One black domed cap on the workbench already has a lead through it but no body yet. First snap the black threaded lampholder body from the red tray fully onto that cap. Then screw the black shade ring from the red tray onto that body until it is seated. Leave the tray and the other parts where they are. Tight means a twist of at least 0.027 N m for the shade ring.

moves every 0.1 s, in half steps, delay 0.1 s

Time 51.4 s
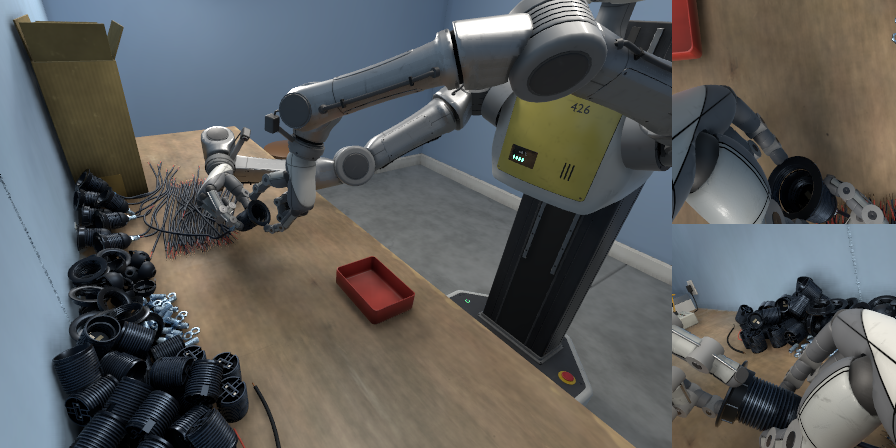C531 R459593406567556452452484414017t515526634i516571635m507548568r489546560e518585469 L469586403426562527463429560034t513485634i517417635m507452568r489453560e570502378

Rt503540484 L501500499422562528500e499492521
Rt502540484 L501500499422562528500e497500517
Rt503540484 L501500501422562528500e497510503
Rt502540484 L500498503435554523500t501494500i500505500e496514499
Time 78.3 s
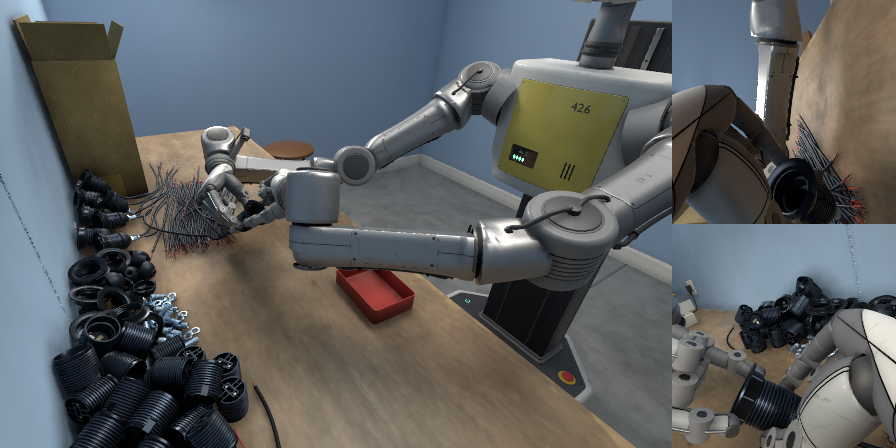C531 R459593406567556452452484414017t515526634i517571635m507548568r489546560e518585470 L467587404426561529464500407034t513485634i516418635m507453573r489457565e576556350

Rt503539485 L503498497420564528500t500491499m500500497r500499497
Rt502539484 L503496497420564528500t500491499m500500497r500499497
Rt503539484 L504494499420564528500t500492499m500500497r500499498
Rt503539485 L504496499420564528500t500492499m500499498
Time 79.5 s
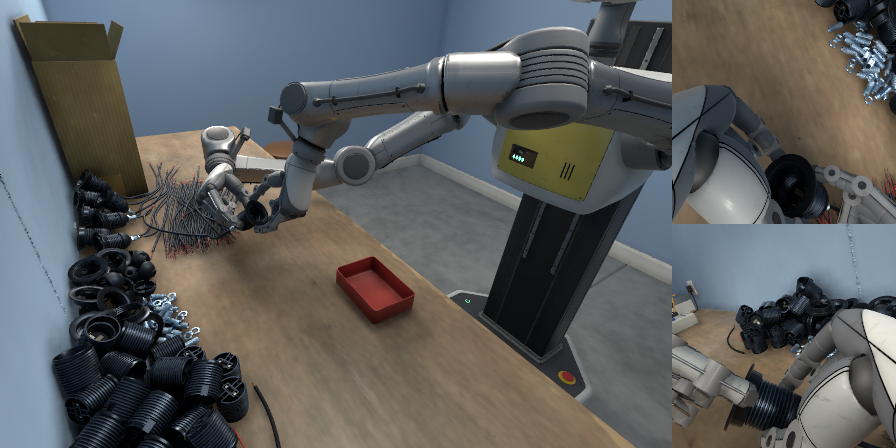C531 R460593406567556452452484414017t515526633i517571635m507548568r489546560e518585469 L466587404426562528486446583032t513483634i516418635m507452567r489453560e569512372

Rt503539484 L506494500421566529500t500494499i501509499
Rt503539485 L504496501424564529500t500495499i501507499
Rt503539485 L504496501449542520500t500497500i500503500
Rt503539484 L507496501479516507500t500499500i500499500
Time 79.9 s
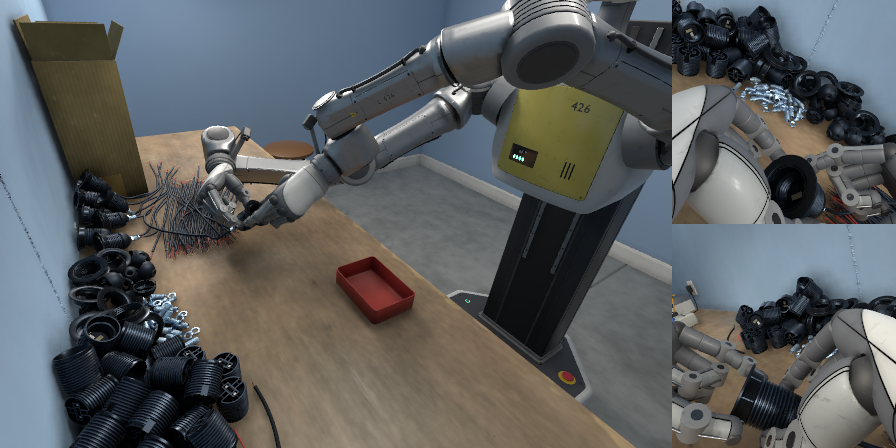C531 R460593406567556452452484414017t515526634i517571635m507548568r489546560e518585469 L466587404427562529530491595033t513484634i517419635m507452567r489453560e570503379

Rt503539484 Lt500500501i500499500
Rt503539484 L506496500500500500500t500501500i500499500
Rt503539484
Rt503539484 Lt500502500i500498500
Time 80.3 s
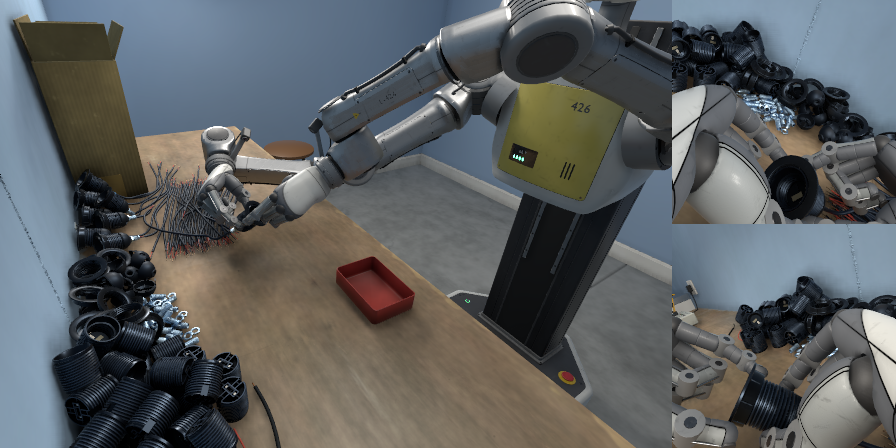C531 R460593406567556452452484414017t515526633i517571635m507548568r489546560e518585469 L466586404427562528533496594036t513486634i516416636m507452567r489453560e570502382

Rt503539484 L503498500t499505500i500493500m500501503r500501502
Rt503539484 Lt499505500i500490500m500501506r500502505
Rt503539484 Li500494500m500500506r500501506
Rt503539484 L503498500503498500500t500501500m500500507r500501506
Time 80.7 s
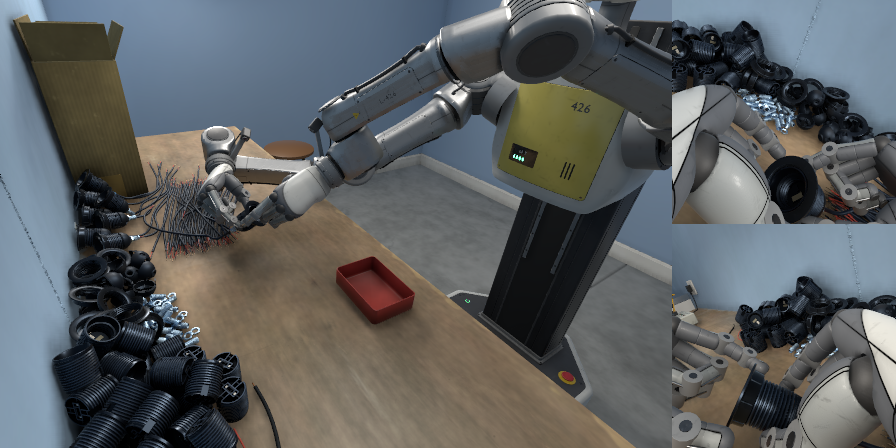C531 R460593406567556452452484414017t515526633i517571635m507548568r489546560e518585469 L466586404427562528533496594045t512490634i516407636m507452573r489455565e570502382

Rt503539484 L504498499525478491500i500501500m500500506r500501505
Rt503539484 L503498497556452480500m500501505r500501504
Rt503539484 L503500497575440472500r500501503
Rt504539484 L503500497579438471500
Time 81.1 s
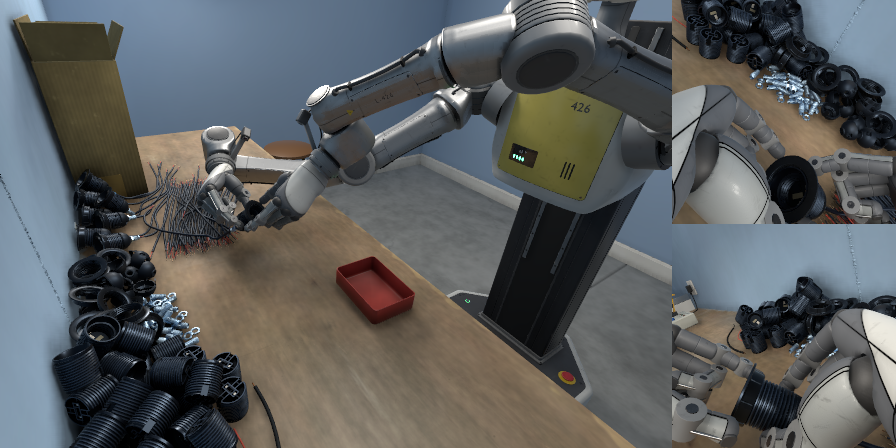C531 R460593406567556452452484414017t515526633i517571635m507548568r489546560e518585469 L466586404426562527508468594044t512491634i516408636m507453579r489456570e570504378

Rt504539484 L504498499579436471500m500500501
Rt504539484 L504498501579436471500
Rt504539484 L504500501579436471500
Rt504539484 L504500499578436472500
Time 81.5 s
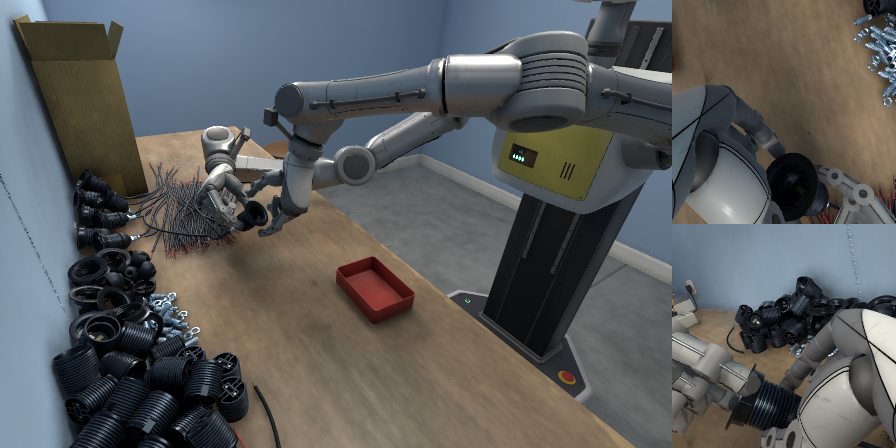C531 R460593406567556452452484414017t515526633i517571635m507548568r489546560e518585469 L467586404427562528453424545044t512491634i516408636m507453580r489457571e568521369

Rt504539484 L504500499578436472500
Rt504539484 L506500500579436471500
Rt504539484 L504500501580436472500
Rt504539484 L504500501579436474500
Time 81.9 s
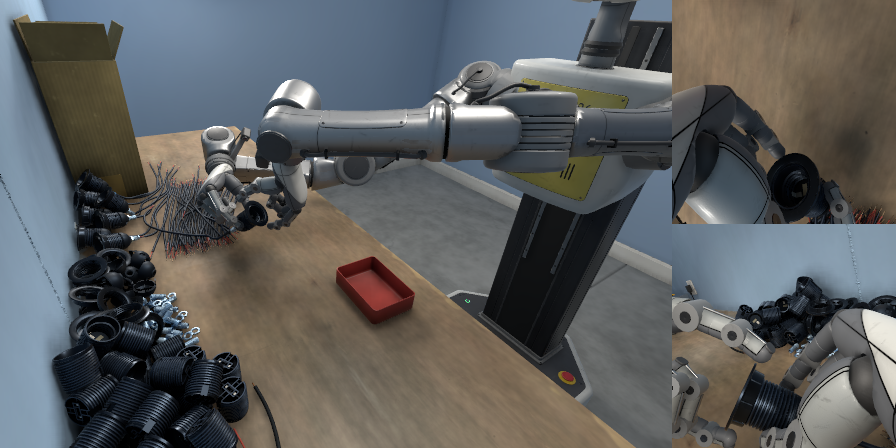C531 R460593406567556452452484414017t515526633i517571635m507548568r489546560e518585469 L467587404427562528432433471044t512491634i516408636m507453580r489457571e568534365

Rt504539484 L506500500578436472500
Rt504539484 L506500500579436471500
Rt504539484 L504500501580436472500
Rt504539484 L504498501579436474500
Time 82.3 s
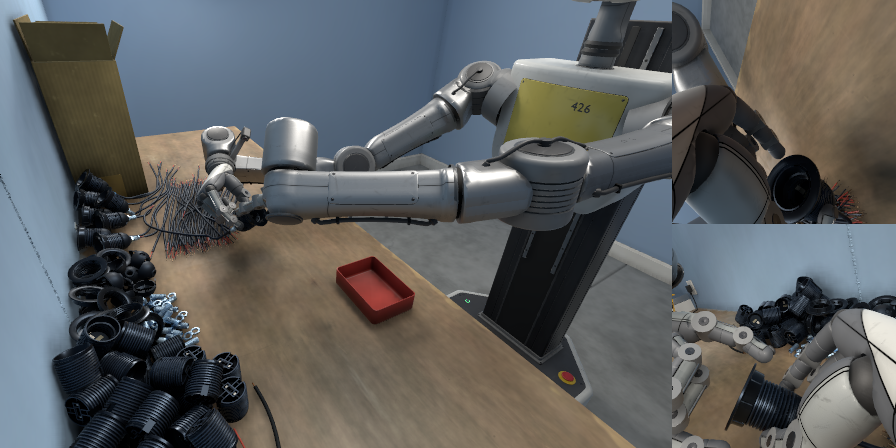C531 R460593406567556452452484414017t515526633i517571635m507548568r489546560e518585469 L467587404427562528452481415044t512491634i516408636m507453580r489457571e572549355

Rt504539484 L504498499578434472500
Rt504539484 L506498500579434471500
Rt504539484 L504496501579436474500
Rt504539484 L504496501578436475500
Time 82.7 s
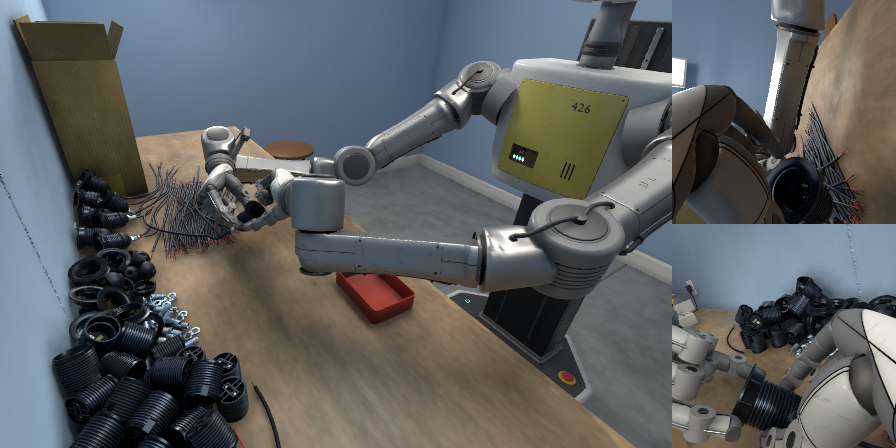C531 R460593406567556452452484414017t515526633i517571635m507548568r489546560e518585470 L467587404427563528500540409044t512491634i516408636m507453580r489457571e583567344

Rt504539484 L504498499554456483500
Rt504539484 L504498501523482494500
Rt504539484
Rt504539484
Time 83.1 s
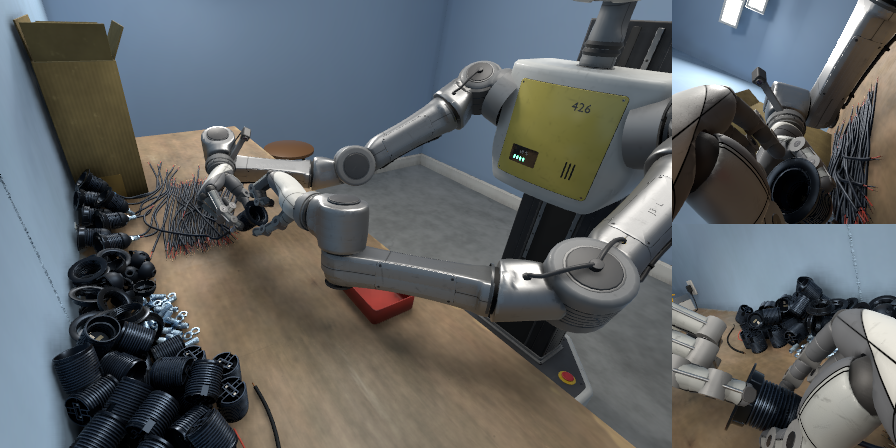C531 R460593406567556452452484414017t515526633i517571635m507548568r489546560e518585470 L467586404427562528522560423044t512491634i516408636m507453580r489457571e588575342

Rt504539484
Rt504539484 Lt500502500
Rt504539484 L504498499501504504500i500499500
Rt504539484 L504498499503506506500t500497500i500504500m500500499r500500499
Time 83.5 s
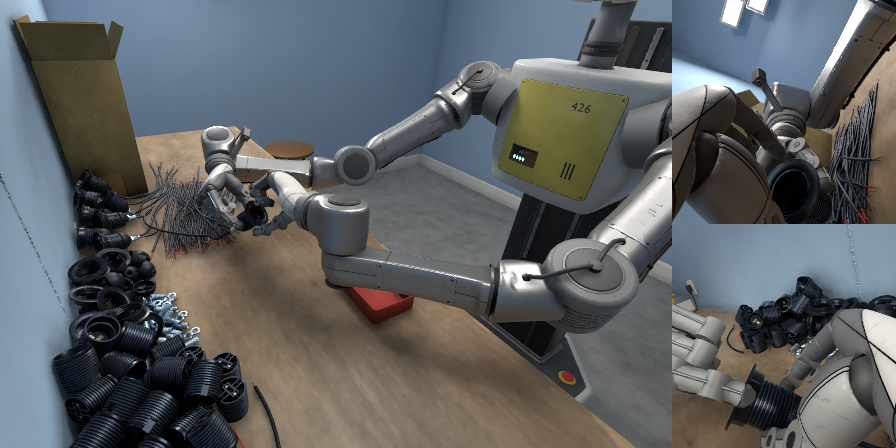C531 R460593406567556452452484414017t515526633i517571635m507548568r489546560e518585469 L467586404426561529520560423045t512492634i516408636m507453580r489457571e588576343

Rt504539484 L503500497501504504500t500502500i500499500m500499500r499500500
Rt504539484 L503498497t500499500i500502500r499500500
Rt504539484 Lt501496500i500505500m500500501r500500501
Rt504539484 Lt501492500i500509500r501500500
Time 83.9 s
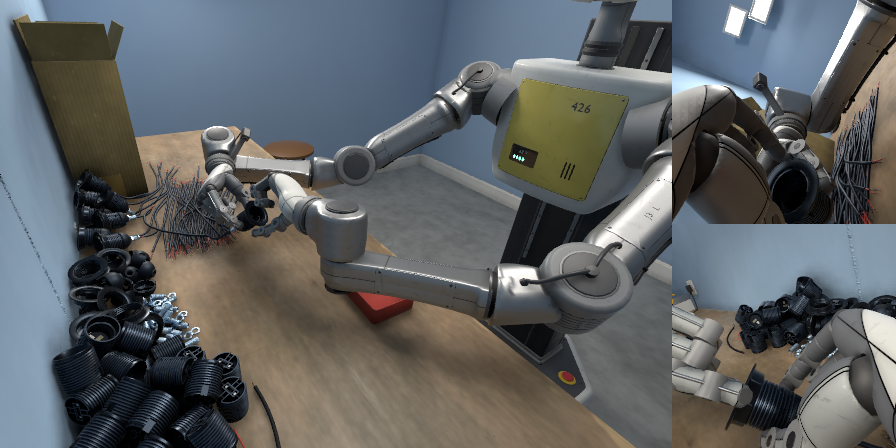C531 R460593406567556452452484414017t515526633i517571635m507548568r489546560e518585470 L467587404426560531517561423042t512490634i516411636m507453580r489457571e588578344

Rt504539484 Lt501491500i500511500
Rt504539484 Lt501492500i500505500
Rt504539485 Lt499502500
Rt504539484 Lt500498500i501507499m500500498r500500499
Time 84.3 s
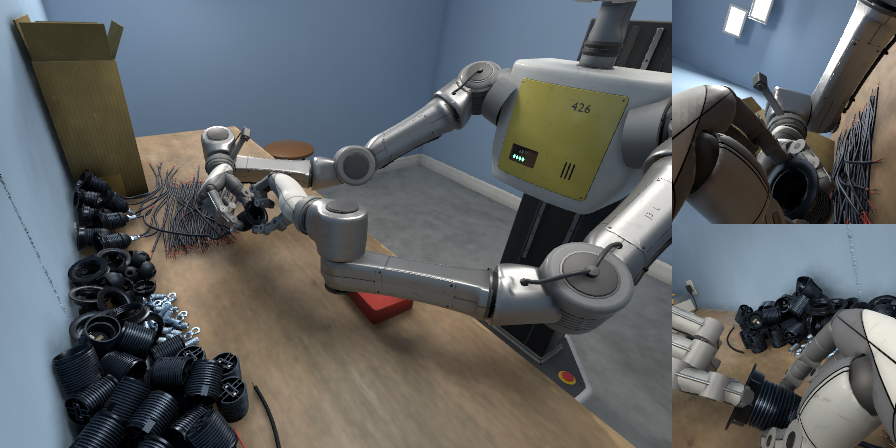C531 R460593406567556452452484414017t515526633i517571635m507548568r489546560e518585470 L467587404426560531517561423034t513484634i516416636m507453581r490457571e588578344

Rt504539484 Lt500494499i501510498m500500496r500500497
Rt504539485 L503498500499502501500t500493499i501508499
Rt504539485 L503498500473522510500t500491499i500509499m500500497r500500497
Rt505539484 L503498500442546525500t500491499m500500497r500500497
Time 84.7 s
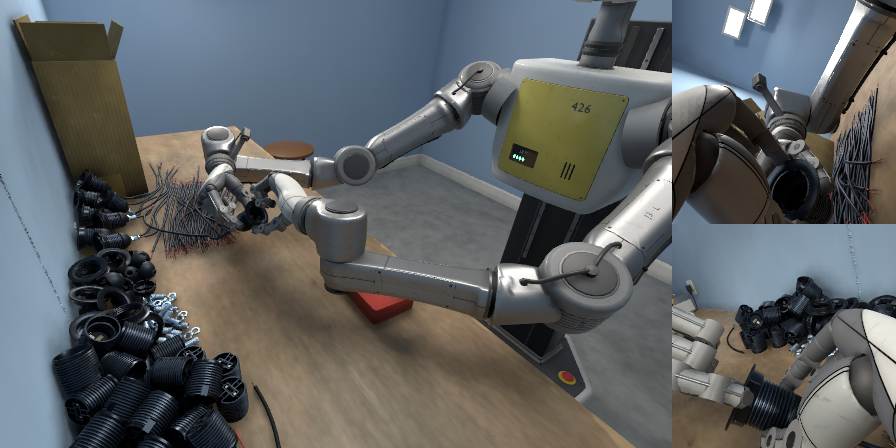C531 R460593406567556452452484414017t515526634i517571635m507548568r489546560e518585470 L467587404426560531510555417033t513485634i516418635m507453577r490457568e586575344

Rt505539484 L503498500425560530500t500491499m500500497r500500497
Rt505539485 L503498500421562532500t500492499m500500497r500500497
Rt505539484 L504498499420562530500t500492499m500500497r500499497
Rt505539484 L504498499420562530500t500492499m500500497r500499497
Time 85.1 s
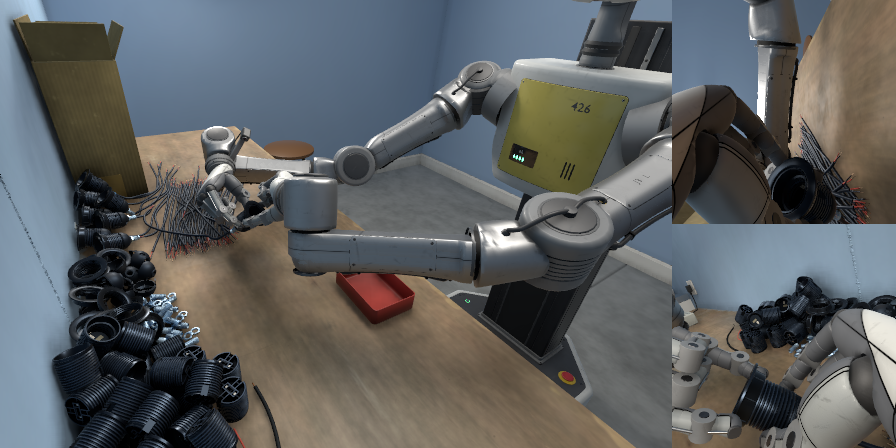C531 R459593406567556452452484414017t515526634i517571635m507548568r489546560e518585470 L467587404425559531467508406033t513484634i515418636m507453573r490456565e578561349

Rt505539484 L503496497420562530500t500492500i502510499m500500497r500499497
Rt504539485 L503496497420562530500t500492500m500500497
Rt505539484 L504496499420562530500t500492499m500499498r499499498
Rt505539485 L504496499420562530500t500493499m500499498r499498499
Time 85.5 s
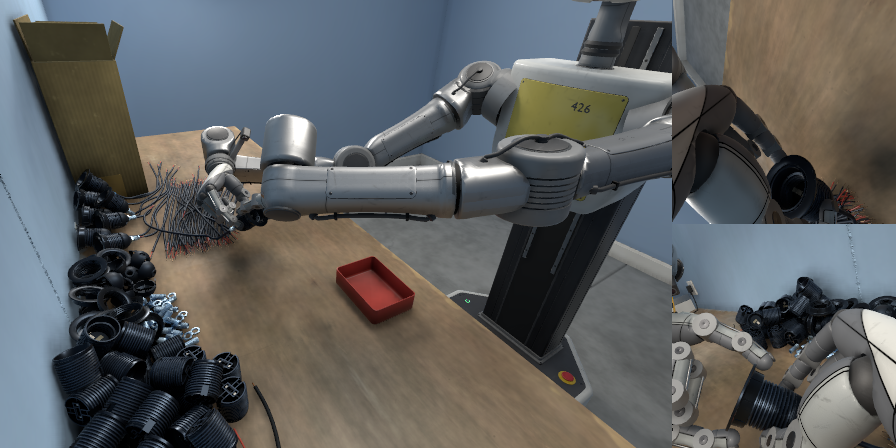C531 R459593406567556452452484414017t515527633i517571635m507548568r489546560e518585469 L467588404426559532434442452032t513484634i517418636m507453569r489455561e569540361

Rt505539485 L504494499421562532500t500493499m500499499
Rt505539485 L504494499421560532500t499493499
Rt505539484 L501494499421560532500t499493499
Rt505539484 L501494499423560530500t499494499
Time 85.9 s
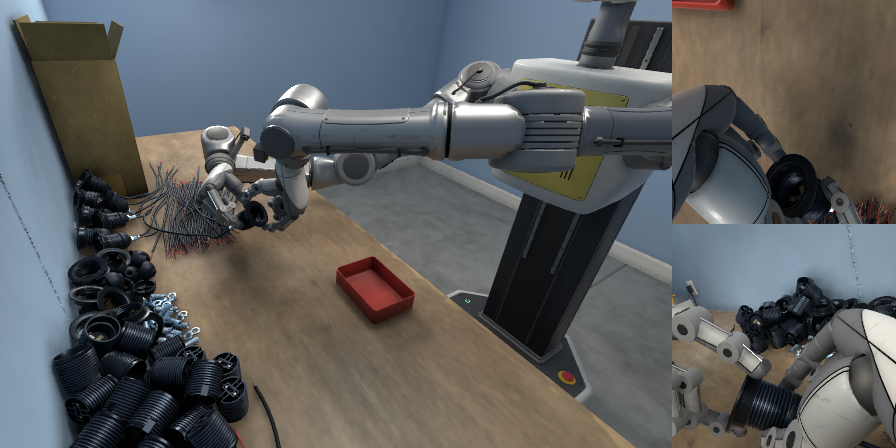C531 R459593406567556452452484414017t515527634i517571635m507548568r489546560e518585469 L466588404426559531443420516032t513483634i517418636m507452568r489453560e568530364

Rt505539485 L503494500423560530500t499494499
Rt505539485 L503494500423562533500t499494499
Rt505539485 L504494501423562533500t500494499
Rt505539485 L506494500424560532500t500494499
